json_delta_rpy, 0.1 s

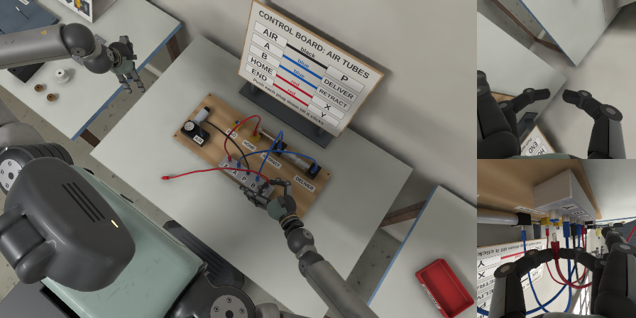R 437 -116 101, 47 80 -39, -86 50 -1, 6, tips 0 -13 129, 23 77 145, 0 10 131, -23 86 142. L 479 464 245, 50 28 -82, 63 54 56, 17, tips 0 18 129, 23 -103 129, 0 -17 131, -23 -102 129. Base. Camera 177 -206 1182, 23 19 -95, 60 -80 -1

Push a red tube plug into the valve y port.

{"right": {"position": {"x": -0.1, "y": 0.2, "z": -4.1}, "rotation": {"roll": 0.5, "pitch": -0.2, "yaw": 0.0}, "grip": 0.00}}
